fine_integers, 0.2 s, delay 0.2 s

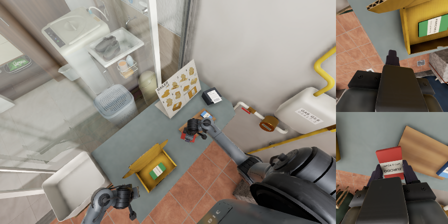R 334 -317 975, 0 0 -100, 57 -82 0, 57. L 270 161 1022, 0 0 -100, -38 -92 0, 0. Base. Camera 210 -38 1894, 36 -27 -89, -61 -79 0
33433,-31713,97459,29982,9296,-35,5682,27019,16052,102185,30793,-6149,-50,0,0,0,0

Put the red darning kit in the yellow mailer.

31586,-23584,98330,28262,13760,-103,4683,27032,16071,102178,30794,-6149,-42,4,-1,1,-1
